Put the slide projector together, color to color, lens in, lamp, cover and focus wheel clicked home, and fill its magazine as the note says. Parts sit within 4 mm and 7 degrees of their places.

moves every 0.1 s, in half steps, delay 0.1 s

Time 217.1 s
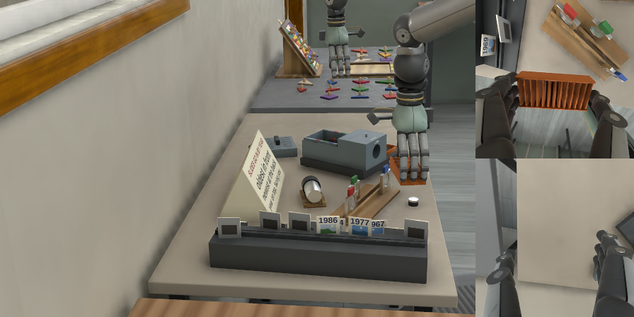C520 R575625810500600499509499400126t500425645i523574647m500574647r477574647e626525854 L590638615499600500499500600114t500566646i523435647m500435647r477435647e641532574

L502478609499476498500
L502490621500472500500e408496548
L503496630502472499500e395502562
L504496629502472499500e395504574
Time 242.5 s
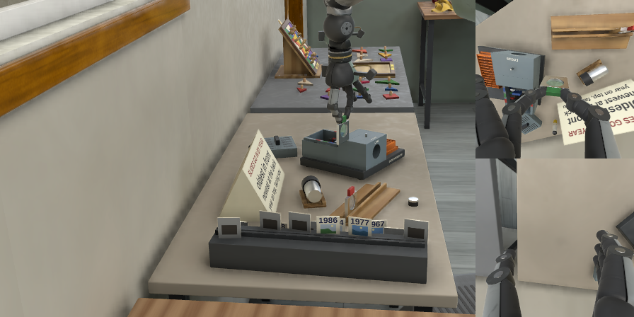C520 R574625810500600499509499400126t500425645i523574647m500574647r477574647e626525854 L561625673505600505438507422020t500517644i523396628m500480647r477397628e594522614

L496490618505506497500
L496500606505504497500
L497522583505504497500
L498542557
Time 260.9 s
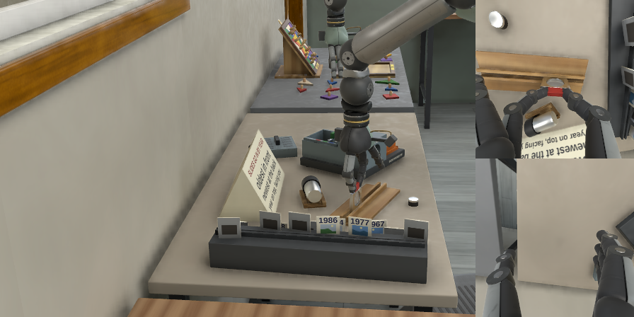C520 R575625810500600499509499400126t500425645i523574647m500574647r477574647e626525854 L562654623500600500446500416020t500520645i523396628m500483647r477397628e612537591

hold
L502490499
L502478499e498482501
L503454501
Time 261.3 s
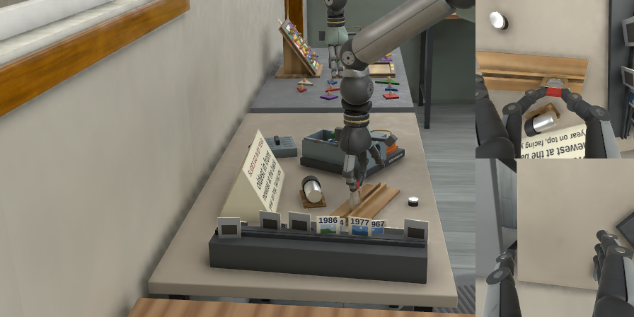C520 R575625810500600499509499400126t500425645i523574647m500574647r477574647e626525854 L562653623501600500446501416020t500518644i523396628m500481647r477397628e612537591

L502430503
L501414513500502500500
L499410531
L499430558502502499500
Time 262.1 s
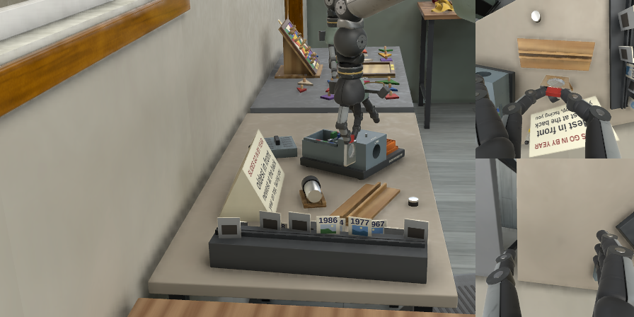C520 R575625810500600499509499400126t500425645i523574647m500574647r477574647e626526854 L561628642502600502443503418020t500518644i523396628m500480647r477397628e608524595

L493488624505506497500
L493486624505506497500
L493486624505506497500e448498590
L491484625505506497500
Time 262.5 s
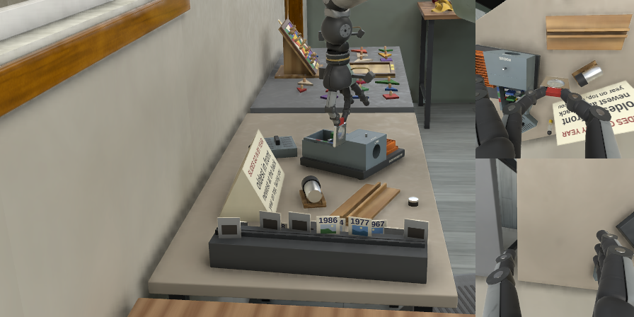C520 R574625810500600499509499400126t500425645i523574647m500574647r477574647e626525854 L559625669505600505439507421020t500518644i523396628m500480647r477397628e595525611

L491486621505506497500
L491492618505506497500
L494500610505506497500
L495520588504506500500
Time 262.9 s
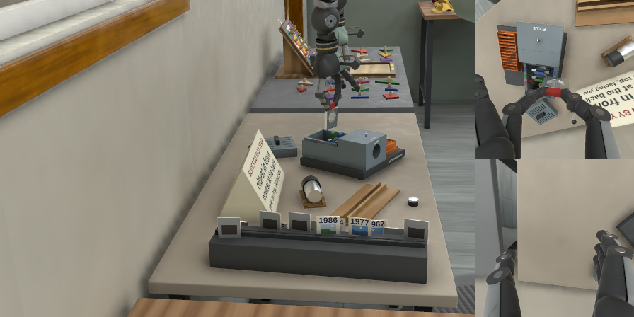C520 R574625810500600499509499400126t500425645i523574647m500574647r477574647e626525854 L556623697508599507436511424020t500517644i523396628m500480647r477397628e586525632

L497540559503504501500
L499554531
L501554511503500501500e497532523
L503538501e496520514
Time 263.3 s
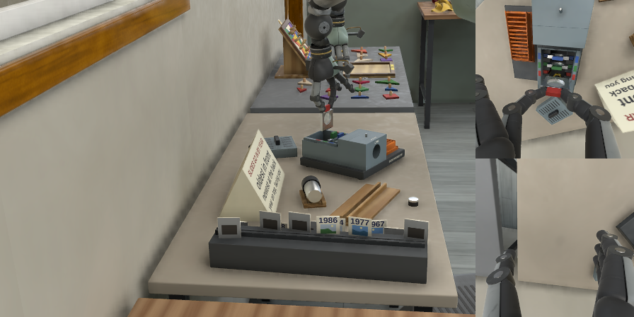C520 R575625810500600499509499400126t500425645i523574647m500574647r477574647e626525854 L555631712509599509434512426020t500517644i523396628m500480647r477397628e583532646

L502518496
hold
hold
hold
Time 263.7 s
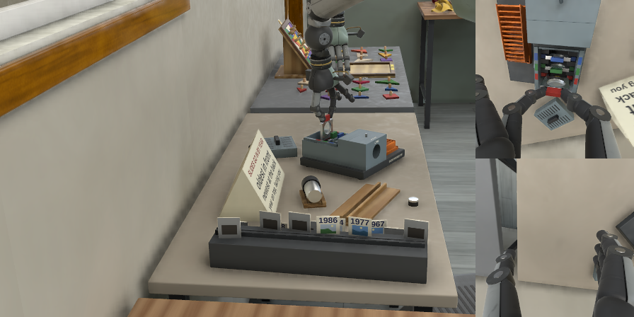C520 R574625810500600499509499400126t500425645i523574647m500574647r477574647e626525854 L555637712509599510434513426020t500517644i523396628m500480647r477397628e583534647

hold
hold
hold
L502498496
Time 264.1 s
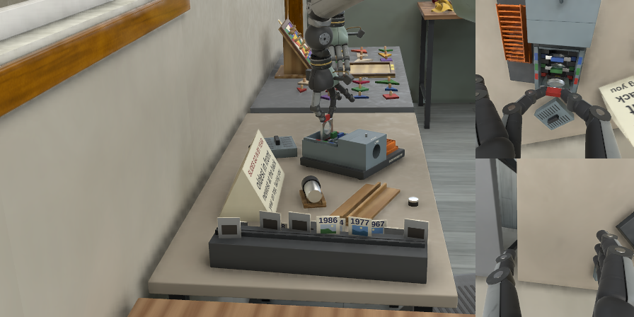C520 R574625810500600499509499400126t500425645i523574647m500574647r477574647e626525854 L555637712509599510434513426020t500517644i523396628m500480647r477397628e583534647

hold
L502498496
hold
hold
hold
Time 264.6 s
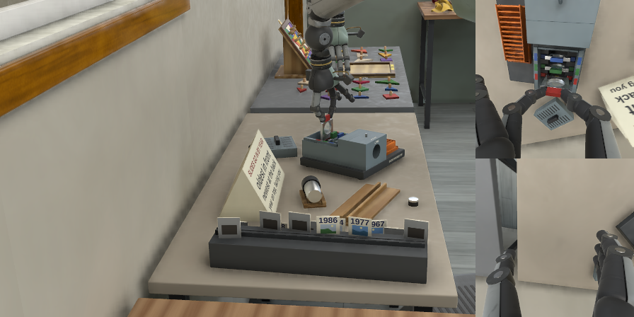C520 R575625810500600499509499400126t500425645i523574647m500574647r477574647e626525854 L555637712509599510434513426020t500517644i523396628m500480647r477397628e583534647

L501498497504500495500
L498502492514500488500
L497506490517500486500
L500508493511500491500
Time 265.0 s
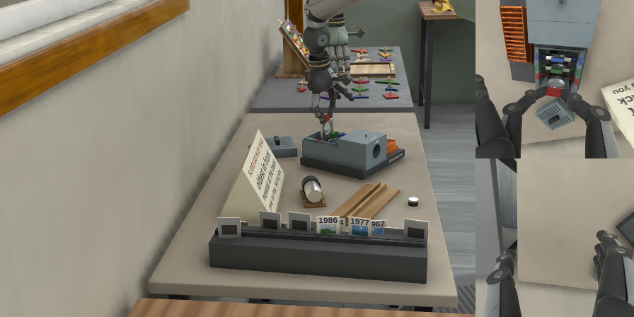C520 R575625810500600499509499400126t500425645i523574647m500574647r477574647e626525854 L554637711513598514435519427020t500517644i523396628m500480647r477397628e583536645

L500508496505500497500
L500508496
L502508496
L503506498498500504500
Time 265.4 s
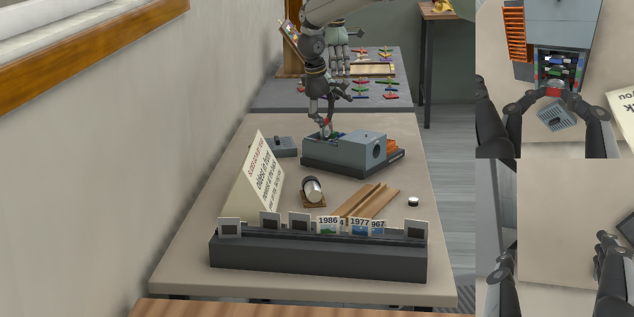C520 R574625810500600499509499400126t500425645i523574647m500574647r477574647e626525854 L554639710517597519436526428020t500517644i523396628m500480647r477397628e584538644

L504506500496500505500
L506506503494500506500
L507508505492500507500
L507506505491500508500
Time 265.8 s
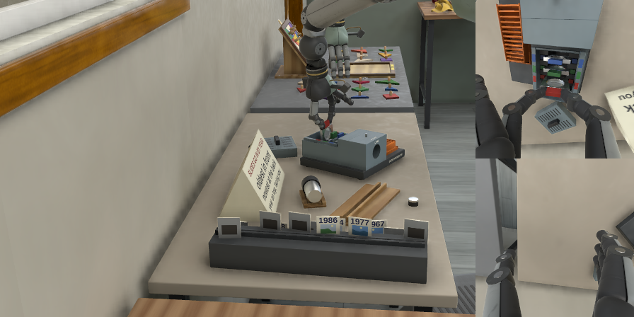C520 R575625810500600499509499400126t500425645i523574647m500574647r477574647e626525854 L554641711515598517435522427020t500517644i523396628m500480647r477397628e584539645

L508506502492500507500
L505506501496500505500
L505508501496500505500
L505508501
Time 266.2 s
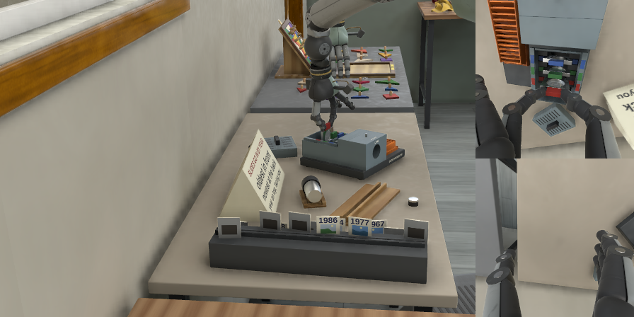C520 R575625810500600499509499400126t500425645i523574647m500574647r477574647e626525854 L555643712510599511434515426020t500517644i523396628m500480647r477397628e583539647

L504508500498500504500
L504508500
L504510500
L502510499
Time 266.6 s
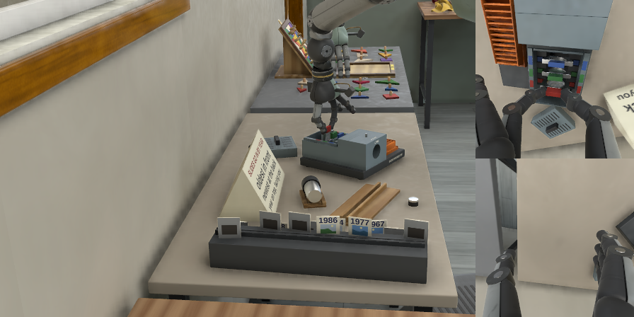C520 R574625810500600499509499400126t500425645i523574647m500574647r477574647e626525854 L555646712508599509434512426020t500517644i523396628m500480647r477397628e583540649

L501508497
L502508496
L503508498
hold
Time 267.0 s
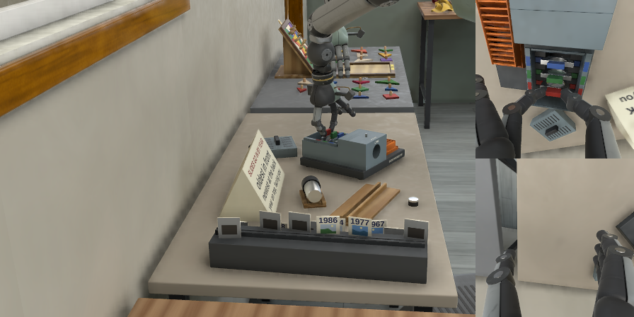C520 R574625810500600499509499400126t500425645i523574647m500574647r477574647e626525854 L555648712508599509434512426020t500517644i523396628m500480647r477397628e583542649

hold
hold
Lt500510500m500496500
Lt500511500m500493500
Lt500511499m500493500
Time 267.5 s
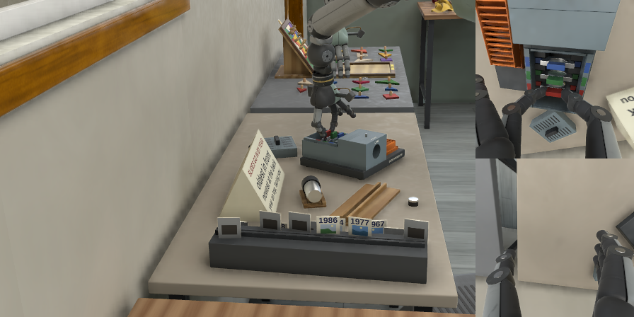C520 R575625810500600499509499400126t500425645i523574647m500574647r477574647e626525854 L555649712508599509434512426024t500521644i523396628m500479647r477397628e583542650

Lt500511499m500496500
Lt500506500m500501500
Lt500501501
Lt500497502
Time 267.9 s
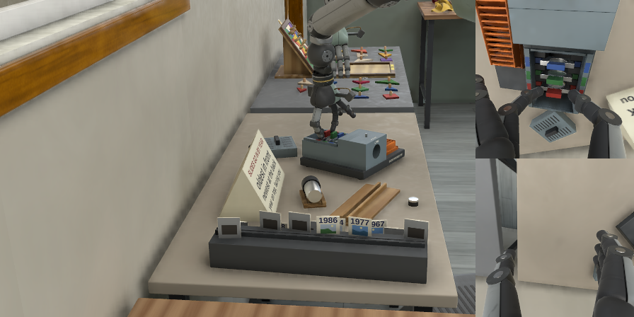C520 R575625810500600499509499400126t500425645i523574647m500574647r477574647e626525854 L555649712508599509434512426039t500531643i523396628m500475647r477397628e583542650

Lm500501499
hold
hold
hold
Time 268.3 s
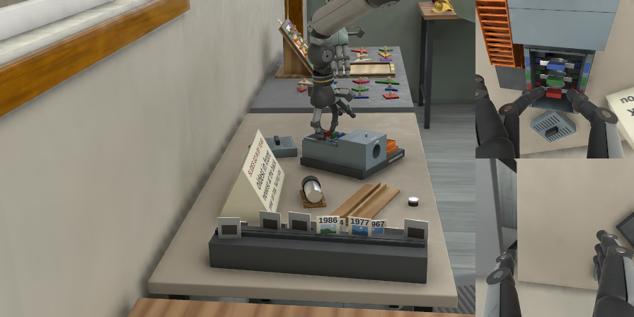C520 R575625810500600499509499400126t500425645i523574647m500574647r477574647e626525854 L555649712508599509434512426035t500528645i523396628m500476646r477397628e583542650

Lm500499500
hold
hold
L502482496
L502464496
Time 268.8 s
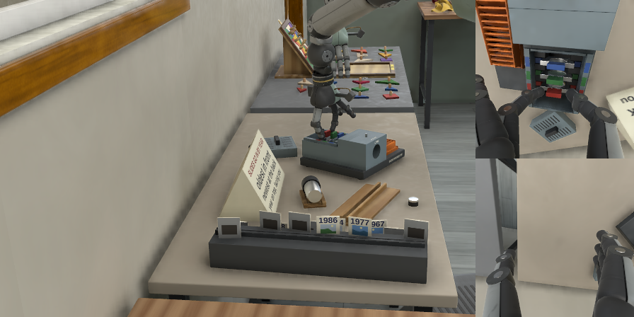C520 R575625810500600499509499400126t500425645i523574647m500574647r477574647e626525854 L555649712508599509434512426035t500528645i523396628m500475646r477397628e583542650

L502470499
L503488501
hold
hold
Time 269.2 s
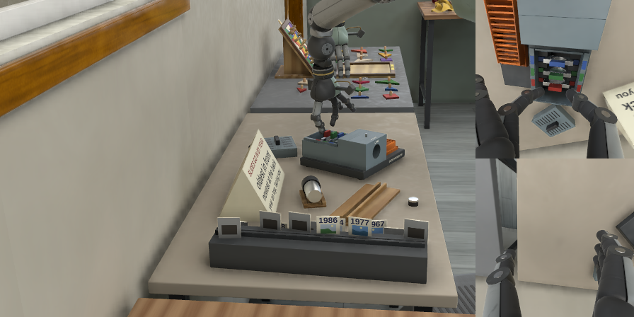C520 R575625810500600499509499400126t500425645i523574647m500574647r477574647e626525854 L555644712508599509434512426035t500528645i523396628m500475646r477397628e583539648

L502494496t500501500i500501501m500498500r500501501
L502490492500502500500t500504500m500494500
L497486479500508500500t500508500m500491500
L493486463498514501500t500510500m500489500
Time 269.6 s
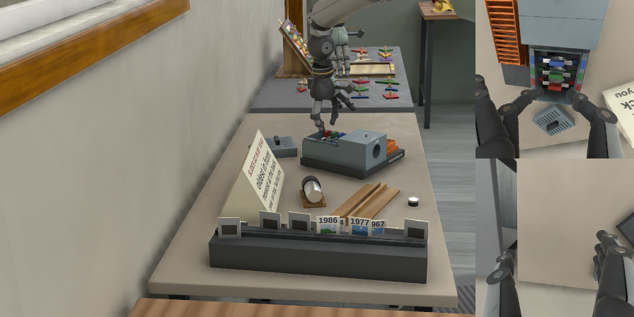C520 R574625810500600499509499400126t500425645i523574647m500574647r477574647e626525854 L555643712508599509433512427038t500529645i523397629m500473646r477397629e583539648

L486488443498522504500t500509500
L480488424499530505500m500495500e504470463
L474492402499538505500
L469498389497544506500
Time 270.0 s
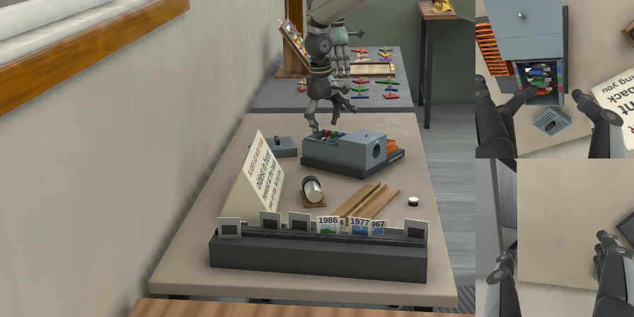C520 R574625810500600499509499400126t500425645i523574647m500574647r477574647e626525854 L552640700507600507422509438057t500538645i523397629m500463646r477397629e584534641

L467502381495546507500
L469506382495546507500
L471512388497544506500
L474520398496542505500e511508466
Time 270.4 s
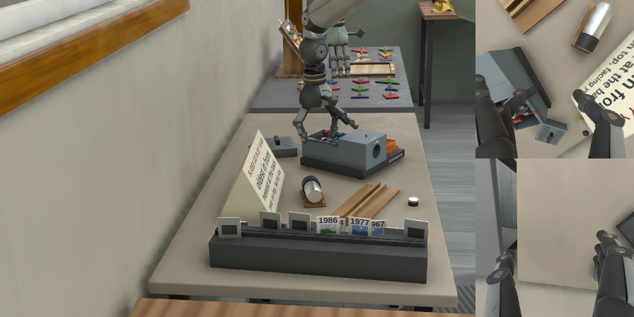C520 R574625810500600499509499400126t500425645i523574647m500574647r477574647e626525854 L544641675504600502405504468059t500539645i523397629m500463646r477397629e587528629

L479526420496534505500e509518479
L485530437498524504500
L491532459499514503500e501526495
L497530479499508503500e501532497
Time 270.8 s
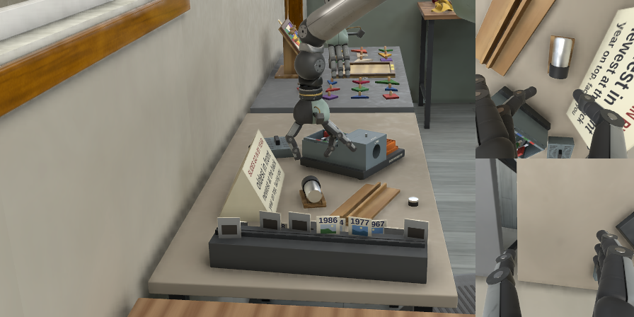C520 R575625810500600499509499400126t500425645i523574647m500574647r477574647e626525855 L539646656501600500400501494059t500540645i523397629m500463646r477397629e589531623

L501520490e501530497
L502510496
L503502498500500500500
L502500499
